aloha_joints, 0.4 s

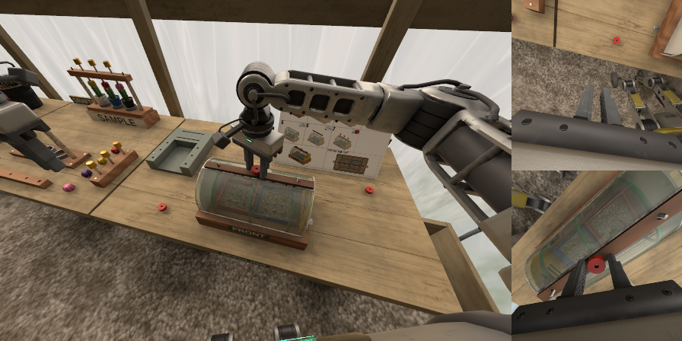R joints 85 22 -83 98 -94 96 -59, 424 -42 209, 0 0 -100, 72 70 0, 36. L joints 84 72 -66 104 -87 108 12, 401 371 293, -1 -1 -100, -34 -94 1, 14. Torso joints 473. Base. Head -6 47. Camera 119 -8 532, 68 -7 -73, -10 -99 0
[1.469, 1.257, -1.150, 1.808, -1.510, 1.891, 0.207, 0.12, 1.478, 0.381, -1.444, 1.708, -1.645, 1.674, -1.022, 0.32, 0.473, 0.000, 0.000, 0.000, -0.104, 0.820]

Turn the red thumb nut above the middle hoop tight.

[1.469, 1.257, -1.150, 1.808, -1.510, 1.891, 0.207, 0.12, 1.493, 0.384, -1.461, 1.710, -1.633, 1.659, -1.936, 0.32, 0.473, 0.000, 0.000, 0.000, -0.106, 0.820]
